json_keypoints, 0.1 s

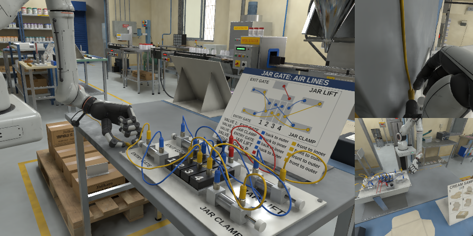R 470 -56 9, -7 -82 -57, 100 -8 0, 11, tips 24 43 155, 25 90 156, 9 62 105, -14 57 94, -31 55 84. Base. Camera -2 -849 390, 63 72 -29, 76 -65 2
{"arm": {"points": [478.0, 42.6, 77.6, 454.3, -54.5, 9.3, 485.6, -57.0, 9.2], "thumb": [24.2, 43.3, 154.7], "index": [24.8, 90.2, 156.5], "middle": [8.7, 61.8, 105.3], "ring": [-14.0, 56.9, 93.8], "little": [-30.5, 55.3, 84.5]}, "base": [0.0, 0.0, 0.000]}

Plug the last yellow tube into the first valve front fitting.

{"arm": {"points": [478.1, 42.4, 74.0, 454.4, -54.5, 5.4, 486.0, -57.0, 5.3], "thumb": [24.1, 43.4, 154.7], "index": [24.2, 90.5, 156.6], "middle": [8.4, 61.9, 104.8], "ring": [-14.1, 57.4, 93.4], "little": [-30.0, 55.3, 84.3]}}
